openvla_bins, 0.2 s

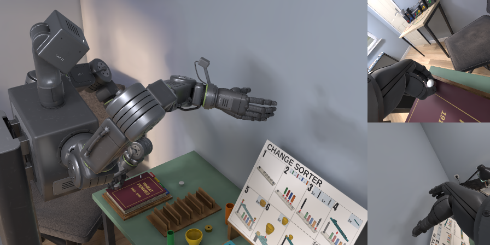R 192 -63 1545, 81 -8 58, 55 42 -72, 81, tips 13 -10 103, 18 89 104, 3 90 105, -11 90 102, -24 88 86. L -243 228 2215, 2 83 56, 100 -2 -1, 12, tips 13 -28 103, 20 -53 104, 5 -52 104, -8 -35 47, -19 -35 43. Base. Camera 2208, -2 -83 -56

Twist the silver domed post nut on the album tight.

128 128 128 128 128 128 255 128 128 128 128 128 128 128 128 128 128 128 128 128 128 128 128 128 128 128 113 116 0 127 137 131 129 123 130 128 124 130 128 128 129 128 129 128 128 128 128
